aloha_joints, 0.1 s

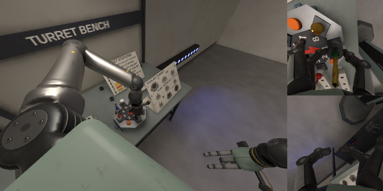R joints 112 60 -123 134 -70 1 40, 372 -264 202, -3 5 -100, -51 86 6, 18, tips 0 -19 129, 23 102 129, 0 17 131, -23 102 129. L joints 97 53 -123 129 -66 -14 -142, 371 255 119, 1 1 -100, -56 -83 -1, 33, tips 0 27 144, 23 -82 144, 0 -24 146, -23 -82 144. Torso joints 844. Base. Head 32 50. Camera 120 41 746, 54 35 -77, 54 -84 0
[1.696, 0.925, -2.154, 2.249, -1.147, -0.248, -2.482, 0.26, 0.000, 0.027, 0.144, 0.023, -0.082, 0.144, 0.000, -0.024, 0.146, -0.023, -0.082, 0.144, 1.958, 1.044, -2.147, 2.337, -1.226, 0.020, 0.698, 0.15, 0.000, -0.019, 0.129, 0.023, 0.102, 0.129, 0.000, 0.017, 0.131, -0.023, 0.102, 0.129, 0.844, 0.000, 0.000, 0.000, 0.566, 0.872]

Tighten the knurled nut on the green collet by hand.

[1.696, 0.925, -2.153, 2.249, -1.147, -0.245, -2.483, 0.15, 0.000, -0.007, 0.128, 0.023, -0.081, 0.144, 0.000, 0.023, 0.118, -0.023, -0.081, 0.144, 1.958, 1.044, -2.147, 2.337, -1.226, 0.020, 0.698, 0.14, 0.000, -0.019, 0.129, 0.023, 0.102, 0.129, 0.000, 0.017, 0.131, -0.023, 0.103, 0.129, 0.844, 0.000, 0.000, 0.000, 0.566, 0.872]
